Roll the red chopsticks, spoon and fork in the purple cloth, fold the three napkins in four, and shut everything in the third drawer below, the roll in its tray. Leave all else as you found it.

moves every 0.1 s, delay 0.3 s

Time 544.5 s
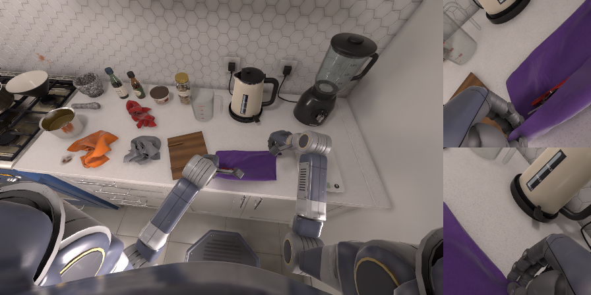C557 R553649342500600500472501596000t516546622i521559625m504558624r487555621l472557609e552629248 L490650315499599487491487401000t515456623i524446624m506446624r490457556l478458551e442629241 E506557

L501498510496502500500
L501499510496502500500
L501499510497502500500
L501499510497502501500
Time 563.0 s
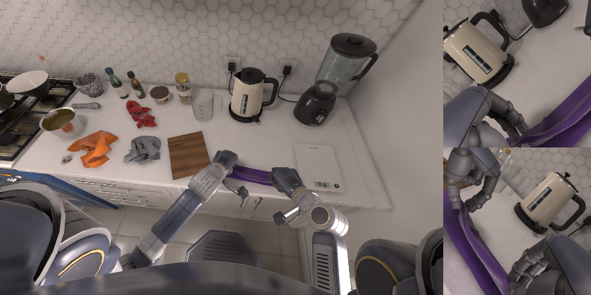C557 R546647306491595530473469591000t516546622i521559625m504558624r487555621l472557609e544615194 L507649322510597521458523412010t515466625i523441626m506440626r490460565l478461557e438628235 E506557

hold
hold
Lt500505500i500495500m500495500
hold
L499499500
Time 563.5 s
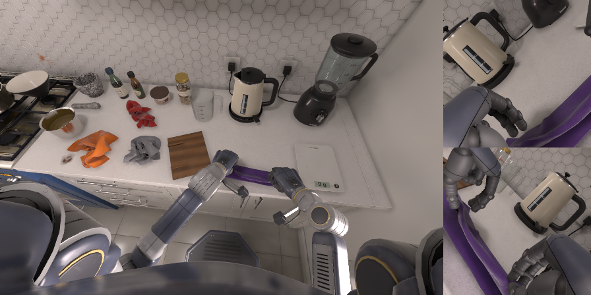C557 R546647306491595530473469591000t516546622i521559625m504558624r487555621l472557609e544615194 L507648322510597521458523412020t515470625i523435626m506435626r490460566l479461560e438628235 E506557

hold
hold
hold
Lt500506500i500495500m500495500
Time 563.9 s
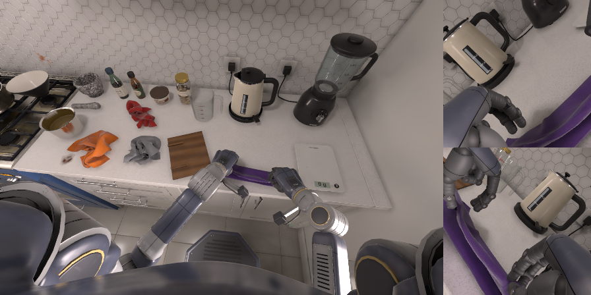C557 R546647306491595530473469591000t516546622i521559625m504558624r487555621l472557609e544615194 L507648322510597521458523412029t515475625i523431626m506431626r490460566l479461560e438628235 E506557

hold
hold
hold
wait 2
L500499500t500503500i500497500m500497500
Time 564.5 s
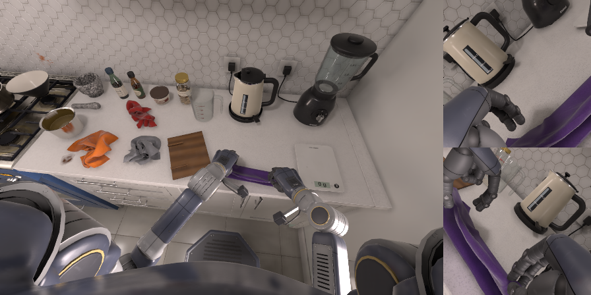C557 R546647306491595530473469591000t516546622i521559625m504558624r487555621l472557609e544615194 L507648322510597521458523412040t515481625i523426626m506426626r490460566l479461560e438628235 E506557

L500497500
L500495500t500506500i500494500m500494500
L500493501
L500492501t501506500i500494500m500494500
L500491501t501505500
L500491501
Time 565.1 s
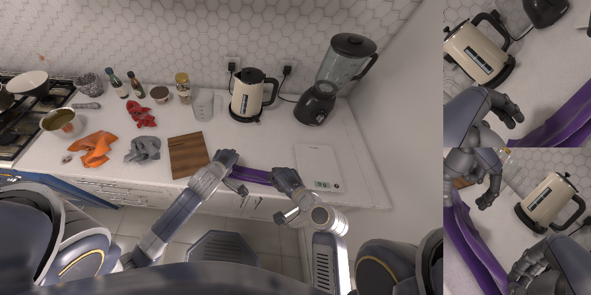C557 R546647306491595530473469591000t516546622i521559625m504558624r487555621l472557609e544615194 L507647323510597521458524412047t514484625i523422626m506422626r490460566l479461560e439628235 E506557

L499491501
L499493501
L500496501
L500497500
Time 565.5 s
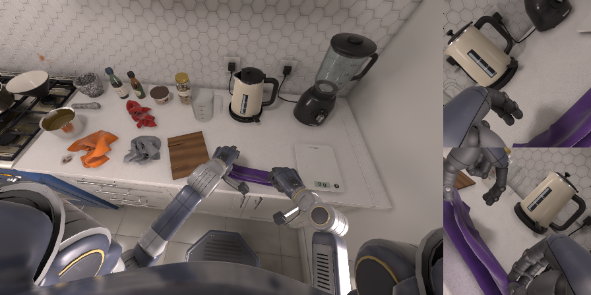C557 R546647306491595530473469591000t516546622i521559625m504558624r487555621l472557609e544615194 L507644323510597521458523412059t515490625i523416626m506416626r490460566l479461560e440628237 E506557

hold
hold
hold
L499500501499499500500t500499500i500501500
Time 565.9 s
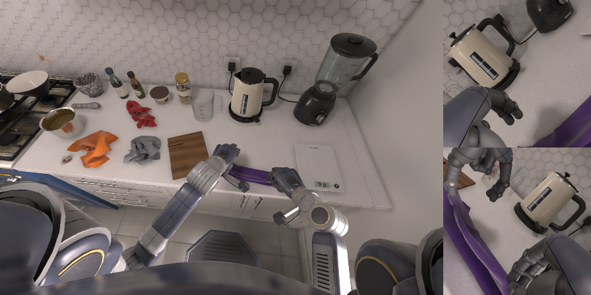C557 R546647306491595530473469591000t516546622i521559625m504558624r487555621l472557609e544615193 L507642324510597521458523412060t515491625i523416626m506416626r490460566l479461560e440629239 E506557

L499501503497498501500t500498500i501500500m500501500
L498502507494496502500t500494500i500502500m500503500r500500499l500500499
L498503510491495502500t500498500i500502500m500502500r500500499l501500500
L497503513489494503500t500495500i500503500m500503499
L496504515487493504500t499500500m500501500r500500501
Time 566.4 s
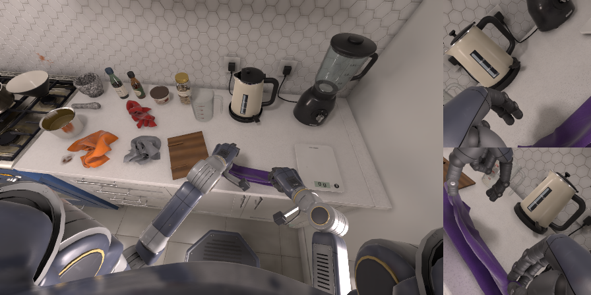C557 R546647306491595530473469591000t516546622i521559625m504558624r487555621l472557609e544615194 L507642325509598518460520411058t515490625i524417626m506417626r490460566l479461560e442629242 E506557

L496504516486492504500t500496500m500503500r499500500
L496504515486492504500t500500499m500501500r500500501
L496504515487492504500t500501500i500501500
L496504515487492504500t500501500
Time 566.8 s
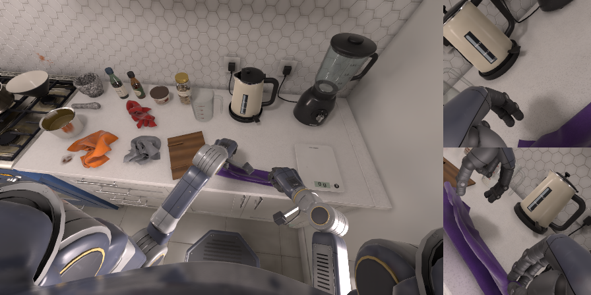C557 R546647306491595530473469591000t516546622i521559625m504558624r487555621l472557609e544615193 L505644330503600501468502405051t515486625i524419626m506420625r490460566l479461559e449629256 E506557

L496504513488493504500
L497503510490495503500
L498502507493496502500
L498501504496497501500
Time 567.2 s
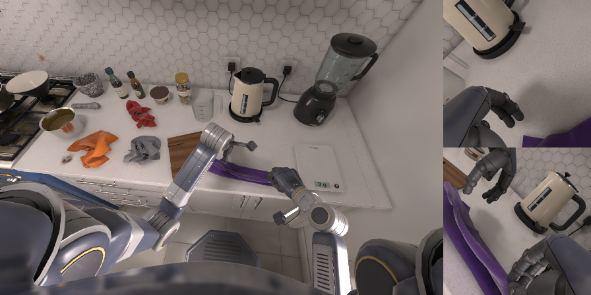C557 R546648306491595530473469591000t516546622i521559625m504558624r487555621l472557609e544615193 L504646336498599483479483404051t515486624i524420626m506421625r490460567l479461560e454627266 E506557

L499500501
hold
hold
L499503500t500498500i500501500m500501500r500500499
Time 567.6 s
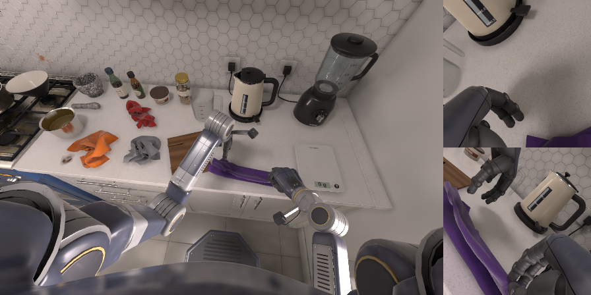C557 R546648306491595530473469591000t516546622i521559625m504558624r487555621l472557609e543615193 L503647339496596471486471405050t515486624i524420626m506421625r490460567l479461560e457624273 E506557

L498507501500499500500t500493499i500504499m500503499r500500498l500500499
L498512501500497500500t500495500i500505500m500505500r500500499l499500500
L497514501500496501500t500496500i500505500
L497515501500496501500t500497500i500504500m500504500r500500501l500500501
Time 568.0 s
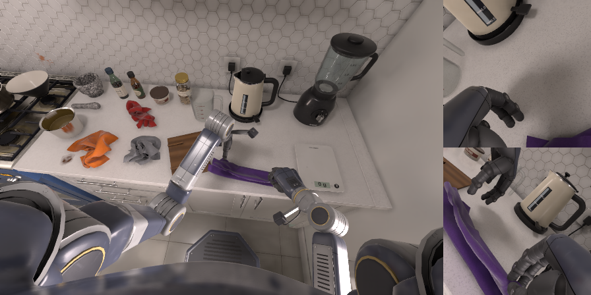C557 R546647306491595530473469591000t516546622i521559625m504558624r487555621l472557609e544615193 L503648339496596471486471405049t515485624i524421626m506421625r490460566l479461560e457624273 E506557

L498515501500497500500t500497500i500505500m500505500
L498513500500498500500i500502500m500501500l501500500
L498509499500498500500t500493499i499504499m500503499r500500498l501500498
L499505499t499500500i499500500m500501500r499500500l501500500
